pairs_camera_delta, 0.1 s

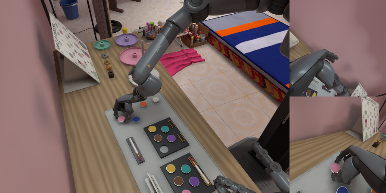R -102 94 952, -18 90 39, -79 -37 49, 17, tips 17 23 123, 25 69 124, 6 44 71, -13 41 63. L 206 148 456, -61 -59 53, 78 -56 28, 96, tips 17 13 122, 29 -106 123, 6 -107 125, -18 -107 121. Camera 1544, -4 -70 -71

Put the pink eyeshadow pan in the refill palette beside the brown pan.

R: position x=+16 y=-1 z=-22 rotation rx=-0.1 ry=-0.7 rz=-0.7 grip=-15 thumb thumb_x=+0 thumb_y=+4 thumb_z=+0 index index_x=+0 index_y=-4 index_z=+0 middle middle_x=+0 middle_y=+0 middle_z=-2 ring ring_x=+0 ring_y=+0 ring_z=-2 | L: position x=+0 y=+0 z=+0 rotation rx=+0.0 ry=+0.0 rz=+0.1
